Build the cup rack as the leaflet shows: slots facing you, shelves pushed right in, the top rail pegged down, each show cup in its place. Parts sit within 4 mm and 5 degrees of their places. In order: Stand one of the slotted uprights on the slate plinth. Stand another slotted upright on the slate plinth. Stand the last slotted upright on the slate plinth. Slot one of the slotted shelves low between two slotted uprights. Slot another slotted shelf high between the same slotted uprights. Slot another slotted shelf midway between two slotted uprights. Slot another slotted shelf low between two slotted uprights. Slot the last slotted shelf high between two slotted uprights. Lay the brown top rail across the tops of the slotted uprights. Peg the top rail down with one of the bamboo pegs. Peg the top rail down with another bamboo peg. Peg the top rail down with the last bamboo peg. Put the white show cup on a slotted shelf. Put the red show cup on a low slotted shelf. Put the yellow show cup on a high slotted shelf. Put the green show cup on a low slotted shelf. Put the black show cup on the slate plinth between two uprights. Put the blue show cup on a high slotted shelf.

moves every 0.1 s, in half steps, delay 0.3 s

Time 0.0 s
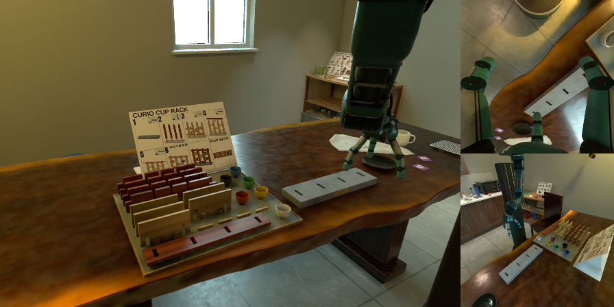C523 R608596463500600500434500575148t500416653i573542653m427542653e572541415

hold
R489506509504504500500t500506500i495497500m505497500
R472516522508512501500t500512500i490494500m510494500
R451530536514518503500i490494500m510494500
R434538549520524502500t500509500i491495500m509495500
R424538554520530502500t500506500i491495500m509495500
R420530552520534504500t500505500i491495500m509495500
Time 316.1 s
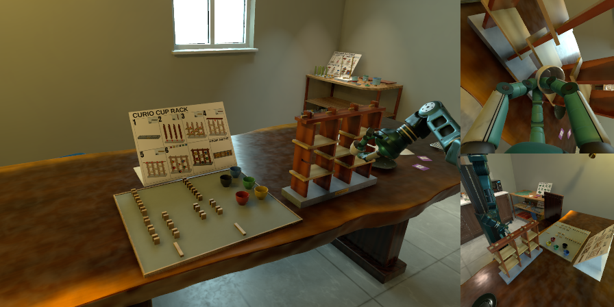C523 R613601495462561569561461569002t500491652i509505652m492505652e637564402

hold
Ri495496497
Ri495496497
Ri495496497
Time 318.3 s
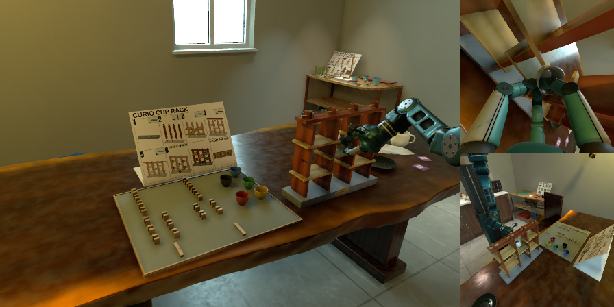C523 R606602508463562569562460568003t500491652i509505652m492505652e636561414

Rt500497500i501501499m497502500
Rt500493500i504502499m494504500
Rt500490500i507504499m491505500
Rt500492500m494504500
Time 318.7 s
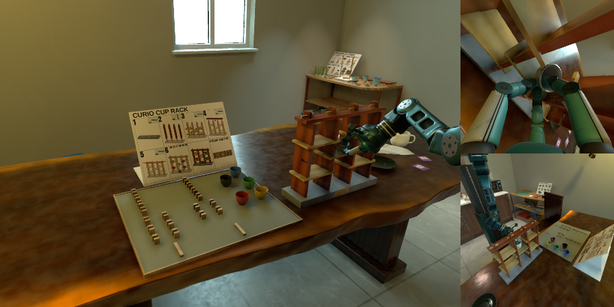C523 R606602508463562569562460568007t500489652i512507653m491505652e636561414

Rt500496501i503502501
Ri500500501m499500501
R502498498504500504500t500501500
R502498498510500505500
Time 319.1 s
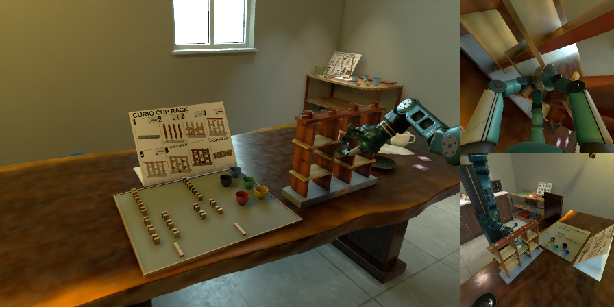C523 R606602508463562569562460568023t500480652i518510652m483510652e636561414

R502498498519500509500
R502498496523500512500
R502498496525500514500
R500500498523500512500
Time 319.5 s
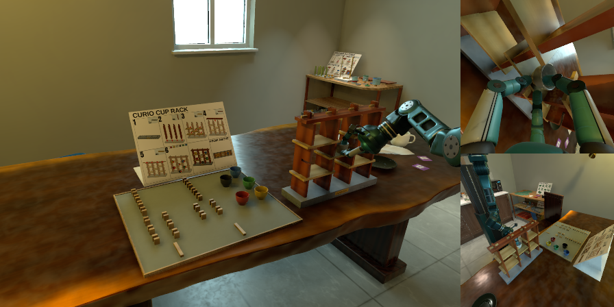C523 R606601508461557573563459566023t500480652i517510653m483510653e636562411

R500500502519500511500
R500500506513500507500
R497500508508500503500
R495500510504500502500
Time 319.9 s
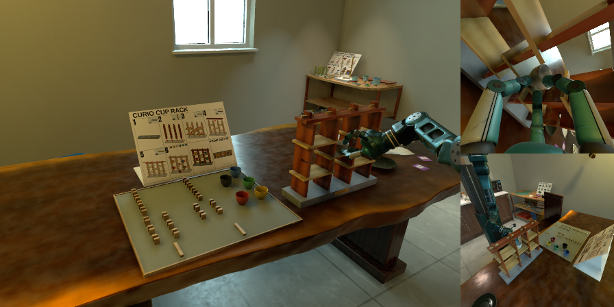C523 R606601508457540581567454558023t500481652i517510653m483510653e637563406

R493500511504500502500
R495500508
R496502504
hold
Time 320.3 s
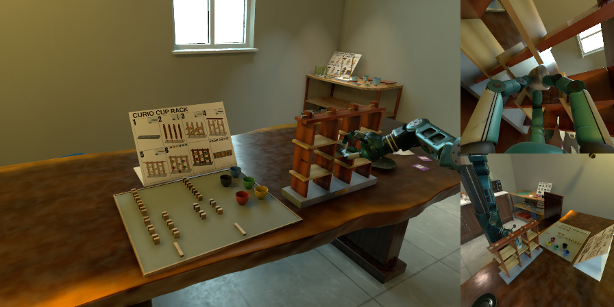C523 R605601510456534583568453556023t500481652i517510653m483510653e637563407

hold
hold
R507494487502500502500
R514488473t500498500i501501500m499501500
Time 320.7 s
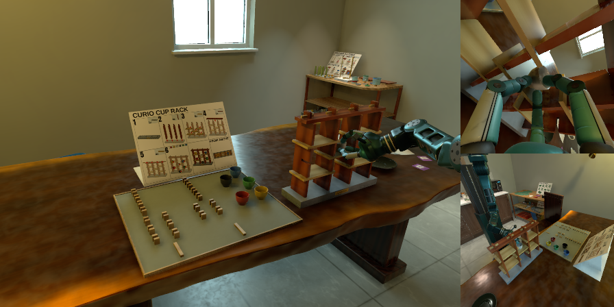C523 R604601511456533583568452555023t500481652i517510653m483510653e637563408

R519492456
R516498445498500500500
R485514437494504498500
R449530438492510497500
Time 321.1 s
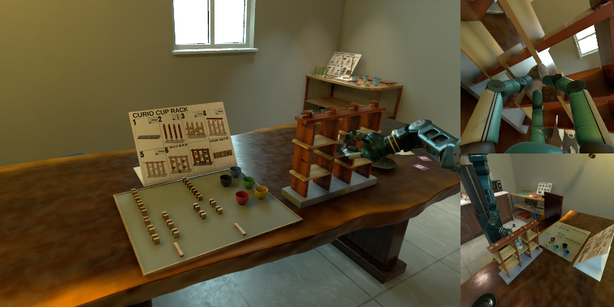C523 R607599506455532583569453555025t500479652i518510653m482510653e637564402

R425542441490510495500
R416546446488506495500
R412546448486504495500
R414546450486502497500
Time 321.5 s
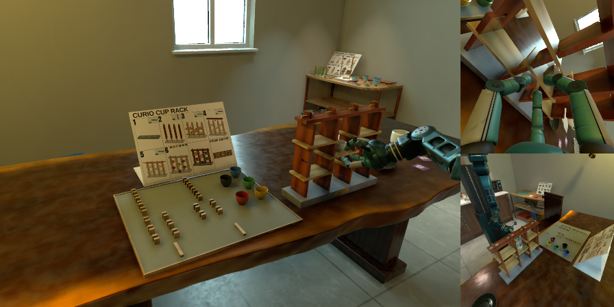C523 R599605492461538584570454554026t500479652i518511653m482511653e635565389

R412544450488500499500
R408544453488502499500
R405544467486504499500
R407548485484508499500
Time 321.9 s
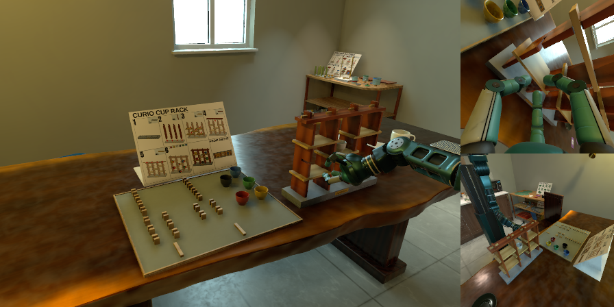C523 R580615482464547580571458557026t500479652i518511653m482511653e637565386

R419548518484512495500
R437544543483514489500
R460532549485514489500
R477520538487510493500
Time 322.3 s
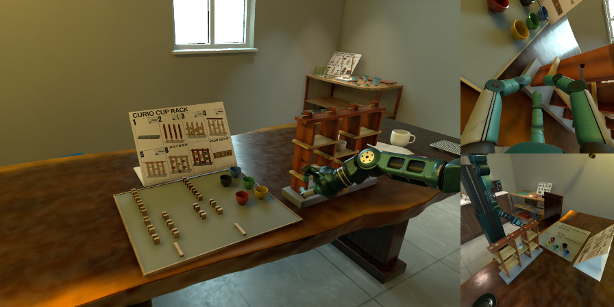C523 R561625479470556577574462556026t500479652i518511653m482511653e631565396

R492508521494504496500
hold
R502500498
hold
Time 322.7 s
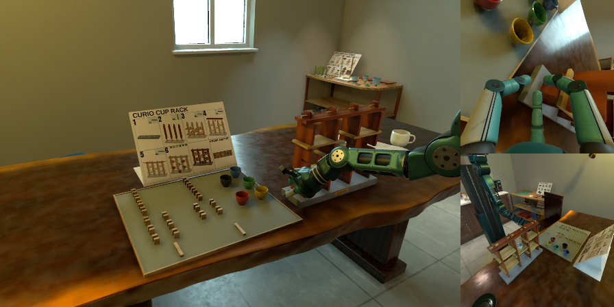C523 R555631487480563575576462553026t500479652i518511653m482511653e621562407

B501500501
B507500511
B517500528
R496502502 B527501545
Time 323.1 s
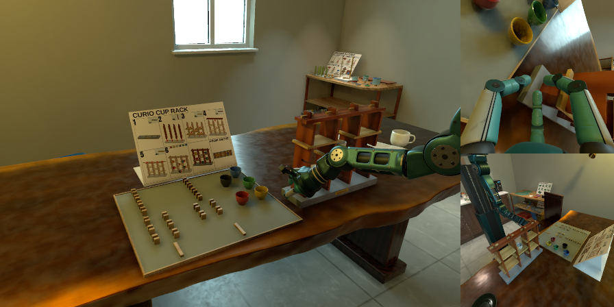C523 R555630487479564574575462553026t500479652i518511653m482511653e621562407

B534502557
R492504503 B537502560
B534502553
B525501540
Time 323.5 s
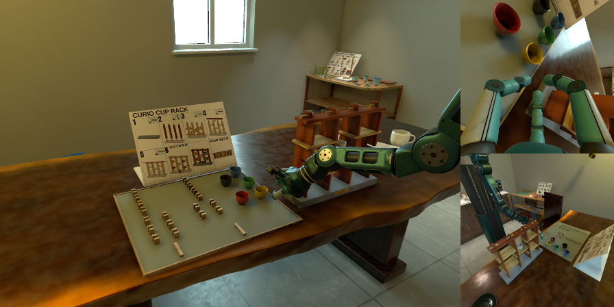C523 R536630483471563571569462562026t500479652i518511653m482511653e610562412

R506496496500500500500 B513500522
hold
R508494499
hold
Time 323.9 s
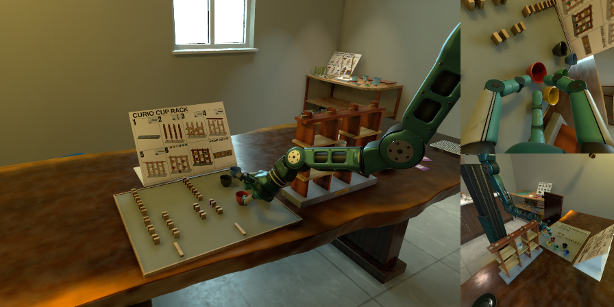C523 R515631477463564567560462570026t500479652i518511653m482511653e599562415

hold
hold
hold
hold
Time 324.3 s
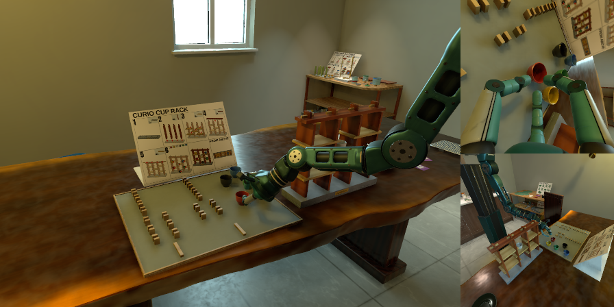C523 R517630477462564567560462570026t500479652i518511653m482511653e599562415

hold
hold
hold
hold
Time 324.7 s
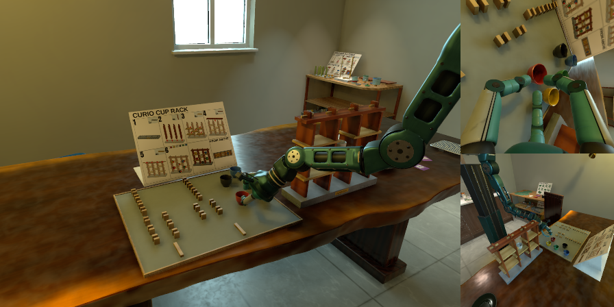C523 R517630477462564567560462570026t500479652i518511653m482511653e599562416

hold
hold
R499516508
R497534516500502500500
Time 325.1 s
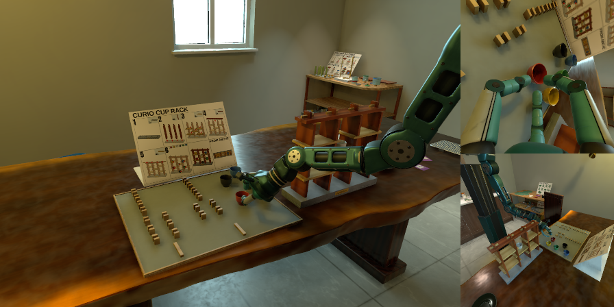C523 R517631477462564567560462570026t500479652i518511653m482511653e599562416

R495538518
R495536514
R495532510
R496528506
